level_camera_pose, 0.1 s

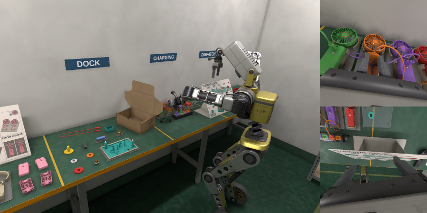R 513 396 1668, 0 100 0, 56 0 83, 110. L 105 657 1561, -52 55 66, 79 1 61, 25. Base. Camera 1507, 2 40 92, 100 -5 0
R628599667500600500556500583110 L526664640448555566579501561025 B500500500

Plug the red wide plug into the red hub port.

L528660637449556565579501561025
